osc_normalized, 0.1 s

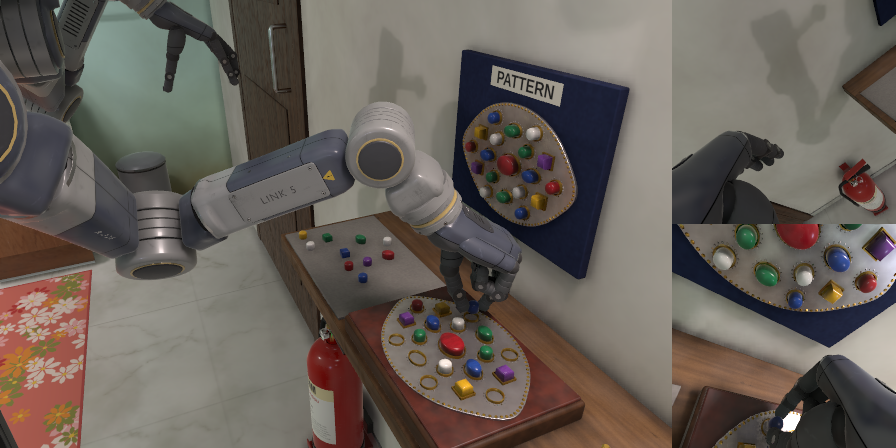R 548 -211 54, 0 0 -100, 94 -34 0, 3, tips 15 34 124, 16 59 125, 7 45 64, -10 42 57, -21 41 52. L 334 341 232, 0 0 -100, -100 0 0, 96, tips 15 12 123, 21 -106 124, 4 -106 125, -13 -107 122, -28 -104 102. Base. Camera 227 -611 424, 31 83 -47, 93 -37 -4

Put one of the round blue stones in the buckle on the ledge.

[0.000, -0.003, -0.016, 0.000, 0.000, 0.000, 1.00, 0.000, 0.000, 0.000, 0.000, 0.000, 0.000, 0.000, 0.000, 0.000, 0.000, 0.000, 0.000, 0.000, 0.000, 0.000, 0.000, 0.000, 0.000, 0.000, 0.000, 0.000, -1.00, 0.000, 0.000, 0.000, 0.000, 0.000, 0.000, 0.000, 0.000, 0.000, 0.000, 0.000, 0.000, 0.000, 0.000, 0.000, 0.000, 0.000, 0.000]
